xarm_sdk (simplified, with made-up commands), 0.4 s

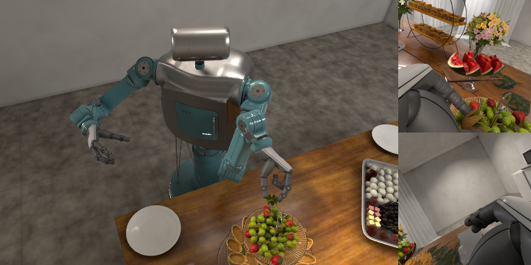R 537 -119 300, -10 97 -23, 96 15 22, 96, tips 15 -12 123, 21 106 124, 4 106 125. L 542 399 323, 79 8 -61, 14 -99 6, 13, tips 15 -27 124, 15 -65 125, 7 -44 64. Camera 1093 399 1077, -66 -27 -70, -38 92 0
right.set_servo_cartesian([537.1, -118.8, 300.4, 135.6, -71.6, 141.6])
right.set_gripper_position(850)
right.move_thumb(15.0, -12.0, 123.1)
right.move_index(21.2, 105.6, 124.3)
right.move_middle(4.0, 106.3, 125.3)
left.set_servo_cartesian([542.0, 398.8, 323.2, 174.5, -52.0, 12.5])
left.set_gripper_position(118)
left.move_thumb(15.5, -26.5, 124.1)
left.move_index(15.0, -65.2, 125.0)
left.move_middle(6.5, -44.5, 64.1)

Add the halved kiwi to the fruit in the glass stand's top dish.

right.set_servo_cartesian([537.1, -118.7, 300.1, 135.6, -71.6, 141.6])
left.set_servo_cartesian([556.4, 412.3, 310.6, 169.3, -53.5, 25.4])
left.set_gripper_position(0)
left.move_thumb(14.5, -32.5, 123.1)
left.move_index(16.4, -59.5, 124.4)
left.move_middle(6.5, -44.5, 64.0)
